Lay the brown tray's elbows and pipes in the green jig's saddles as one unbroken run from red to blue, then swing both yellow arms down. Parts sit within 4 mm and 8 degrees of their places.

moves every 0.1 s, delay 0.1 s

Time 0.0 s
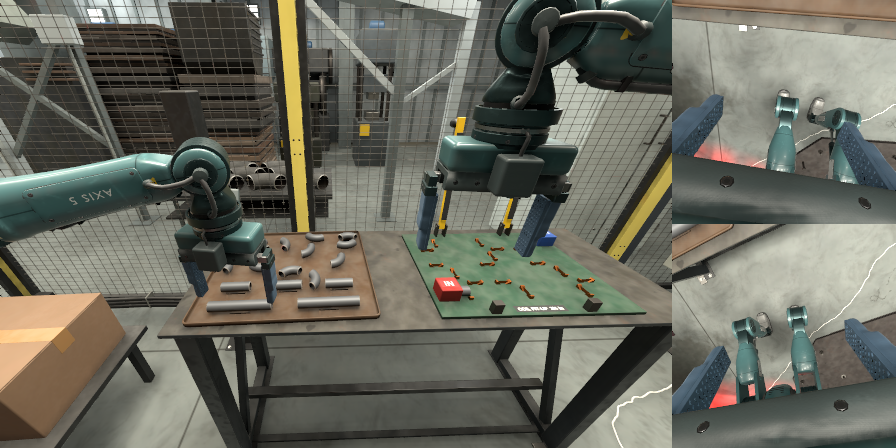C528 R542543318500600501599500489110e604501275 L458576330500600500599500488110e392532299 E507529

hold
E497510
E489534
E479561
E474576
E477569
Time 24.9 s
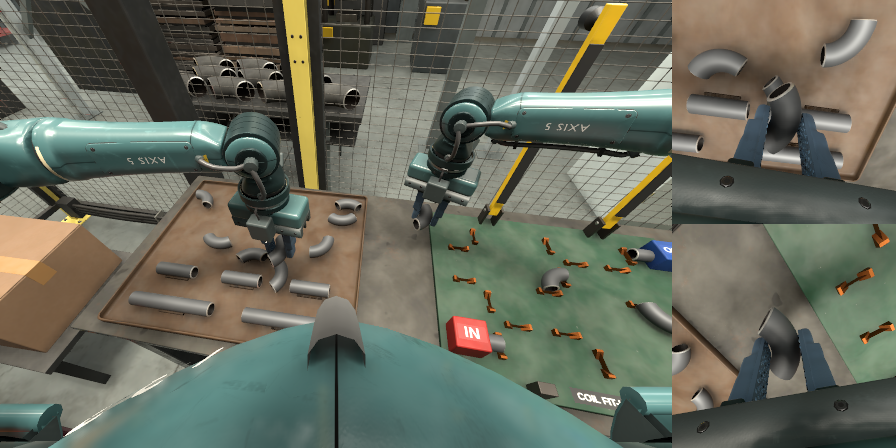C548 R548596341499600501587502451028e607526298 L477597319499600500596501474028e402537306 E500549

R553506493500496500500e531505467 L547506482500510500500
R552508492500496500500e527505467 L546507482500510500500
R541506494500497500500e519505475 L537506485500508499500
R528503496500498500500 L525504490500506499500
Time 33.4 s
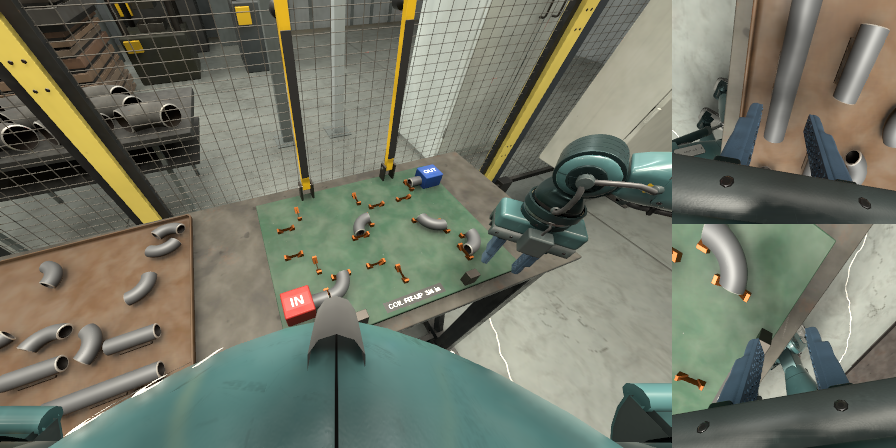C548 R577600317499600500590501457041e631533265 L368607250500600499465501594041e391538182 E500549

L502523501e494494505
L500513500e496492503
Le498495502
L500500500
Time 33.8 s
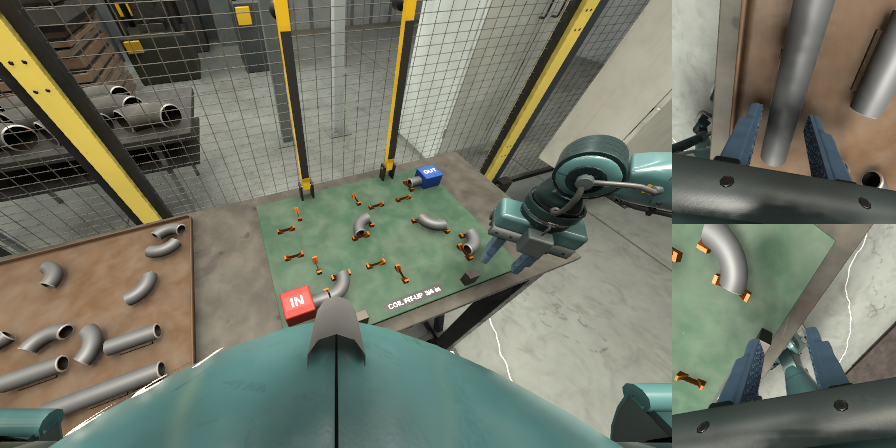C548 R577600317499600500590501457041e631533265 L369615251499600500465500594041e389536183 E500549

hold
L500500500500500500460
hold
hold
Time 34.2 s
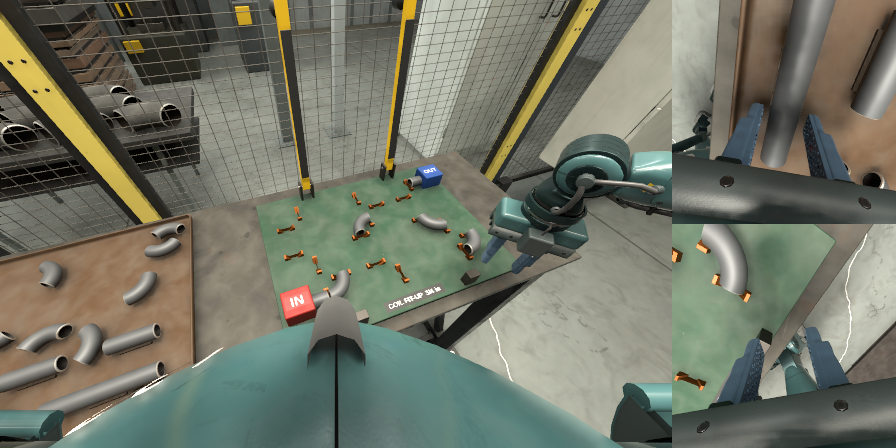C548 R577600317499600500590501457041e631532265 L369615251499600500465500594035e389536184 E500549

hold
L500500500
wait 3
L500483500
L502466503
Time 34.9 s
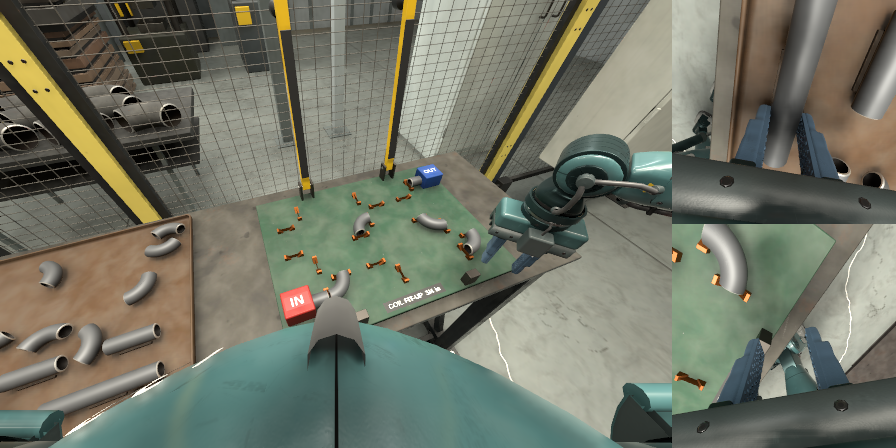C548 R577600317499600500590501457041e631532265 L369615251499600500465500594026e389536183 E500549

L514463515e497492503
L527471530e485499515
L535482538e476502526
L539489540e472503531
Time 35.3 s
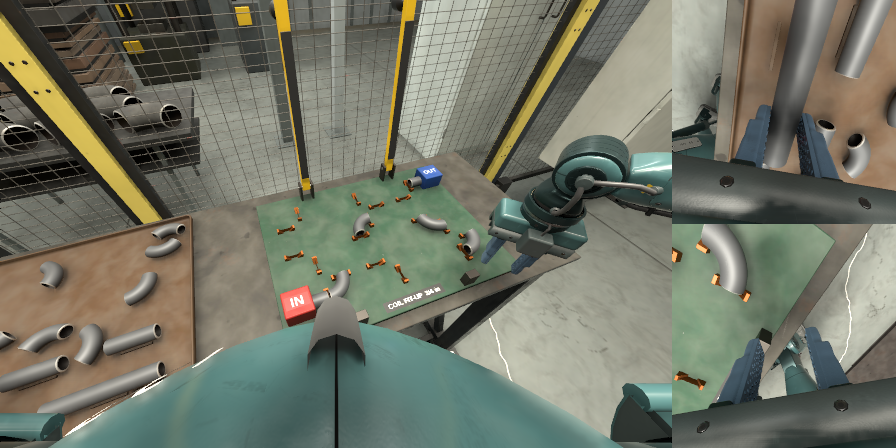C548 R577600317499600500590501457041e631533265 L374602257499600500465500594026e388534185 E500549

L540493539e471506537
Re500499500 L542494539
L542495537e471505551
L543495537e474506557
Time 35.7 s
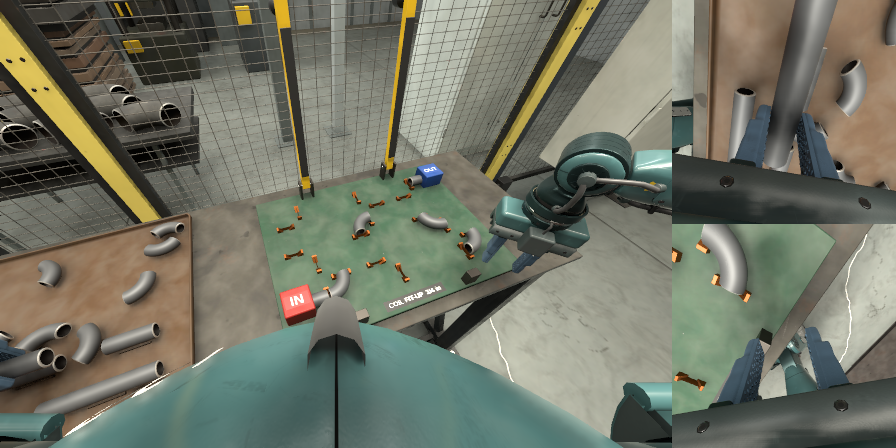C548 R577599317499600500590501457041e631532265 L391598273499600499465500594026e376534201 E500549

L543496536500501500500
L544496536
L544496535
L545497535
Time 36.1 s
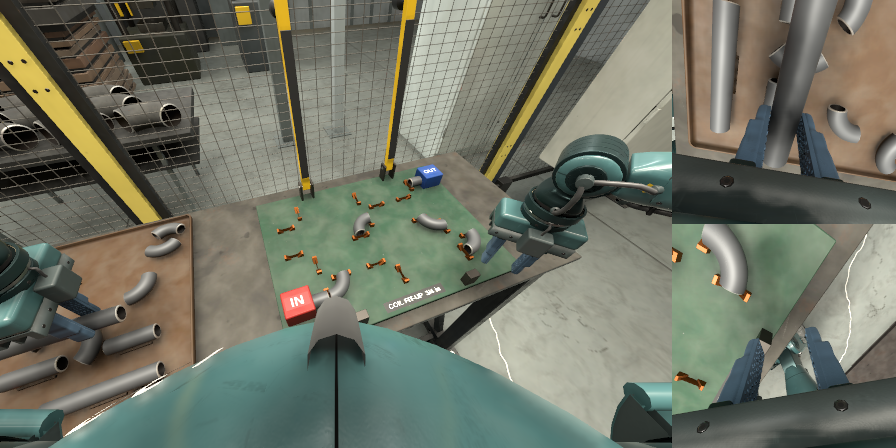C548 R577600317499600500590501457041e631532265 L411597290499600499466500594026e366537236 E500549

L545497535
L545498535
L545498535
L545499534e524499564
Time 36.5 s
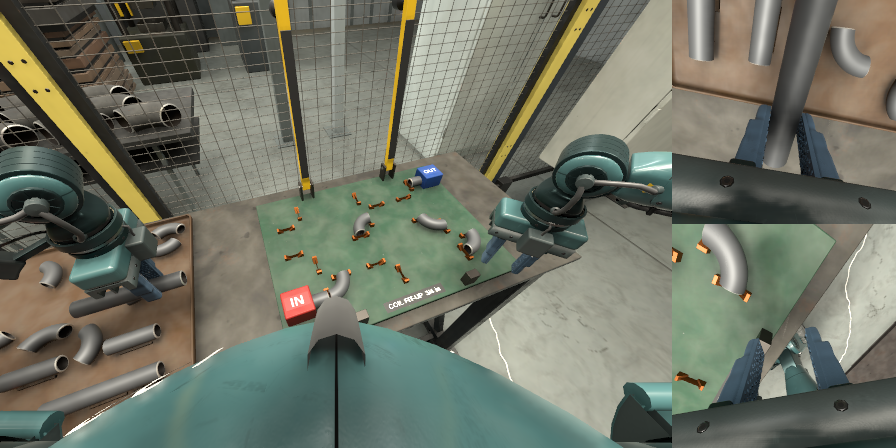C548 R577600317499600500590501457041e631532265 L428596303500600500466500594026e368538259 E500549

L546499534
L545499533
L545500532
L546500533
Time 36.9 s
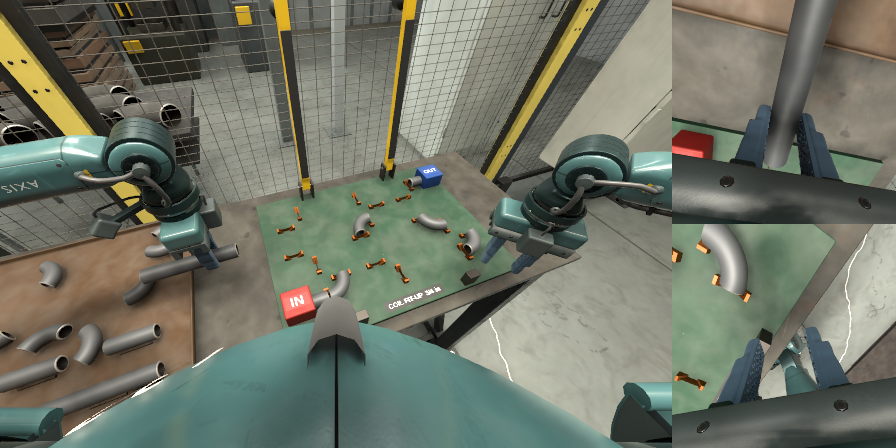C548 R577600317499600500590501457041e631532265 L446596318500600499466500594026e380538285 E500549

L546501533
L546501533501501500500
L546502534
L545502534
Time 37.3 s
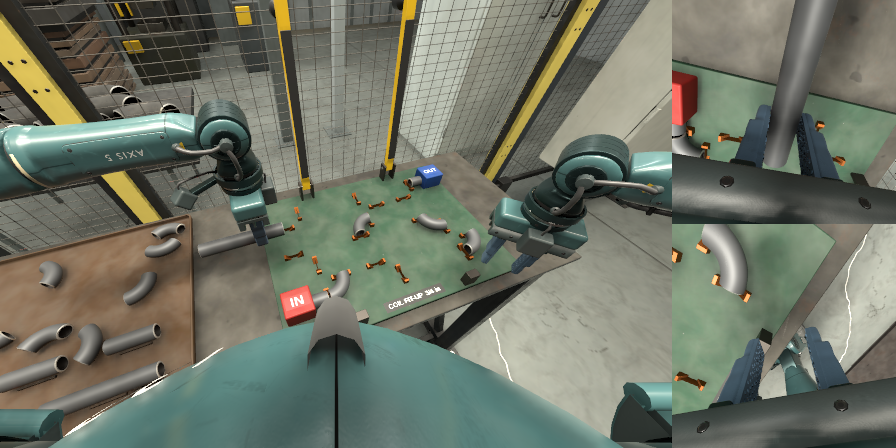C548 R577600317499600500590501457041e631532265 L465597331500600499466500594026e398540302 E500549

L544502535
L543503536
L542503538
L539504540
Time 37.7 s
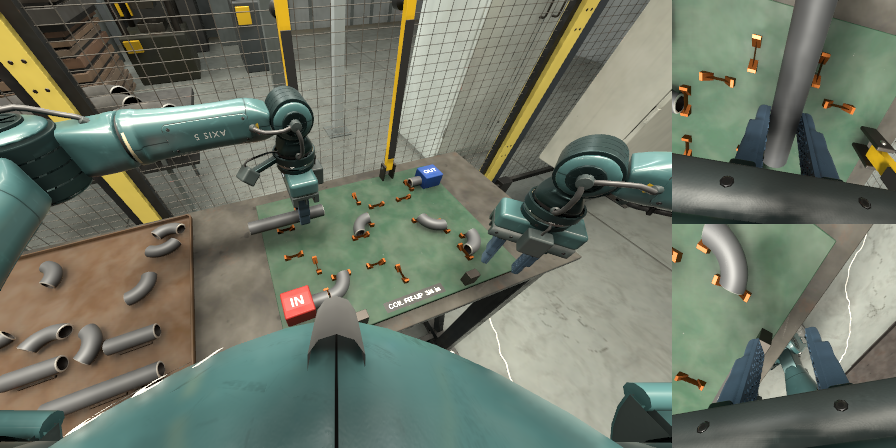C548 R577600317499600500590501457041e631532265 L484598346500600500466500594026e418541313 E500549

L535504544
L530504546
L520503539
L510502528
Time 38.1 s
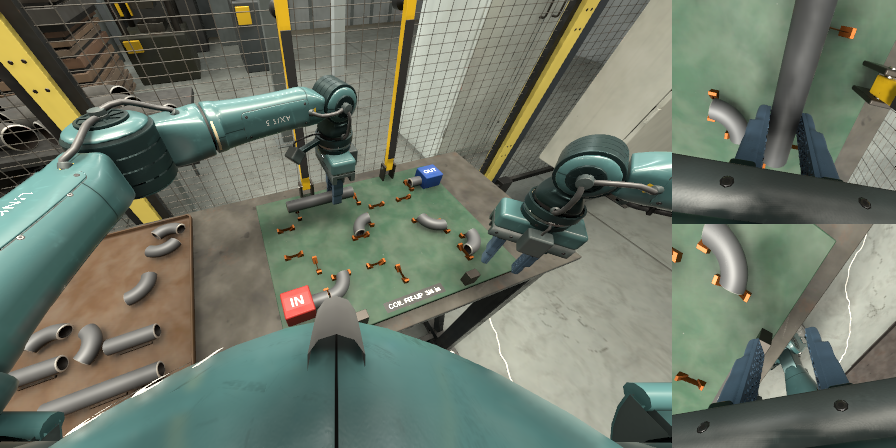C548 R577600317499600500590501457041e631532265 L500600364500600499466501594026e442542317 E500549

R500500500 L502501516
hold
L498499502
L498499501500500500500
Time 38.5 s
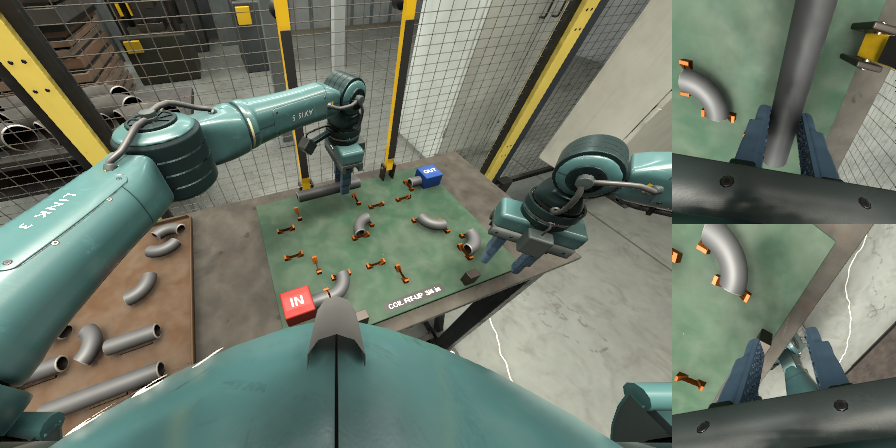C548 R577600317499600500590501457041e631532265 L503601371500600500466500594026e452542316 E500549

hold
L499501501
L498513501
L497526501500501500500
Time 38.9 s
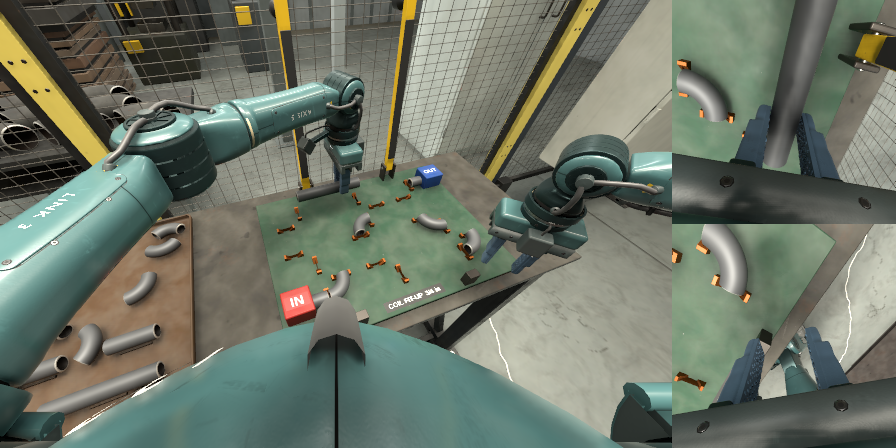C548 R577600317499600500590501457041e631532265 L502601371500600500466500594026e452542316 E500549

L497528501
L499520501
L500511500
L501506500
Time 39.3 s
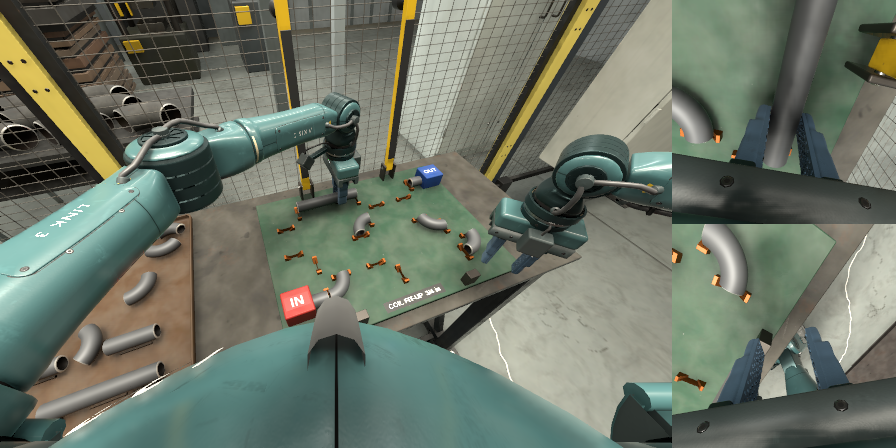C548 R577600317499600500590501457041e631532265 L501611372500600500467500594026e453547316 E500549

L500502500
hold
hold
hold
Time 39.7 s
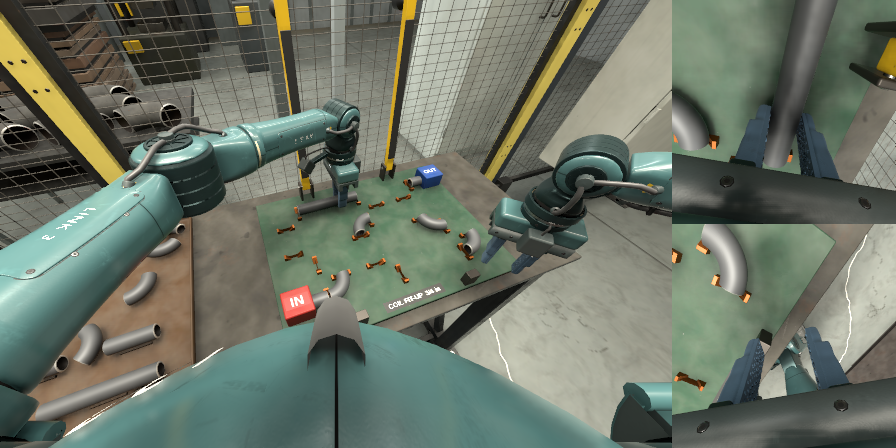C548 R577600317499600500590501457041e631532265 L501613372500600500467500594026e453548316 E500549

L500500500500500500515
hold
hold
hold
L500498499
